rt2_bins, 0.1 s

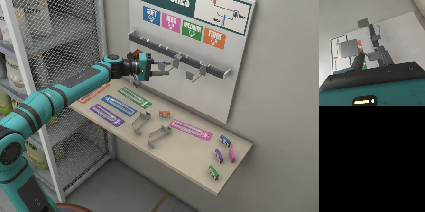R 683 99 366, 89 -45 -8, -4 8 -100, 45. Camera -11 -777 1111, 46 60 -65, 82 -58 4

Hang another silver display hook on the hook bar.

0 136 131 128 127 127 129 174
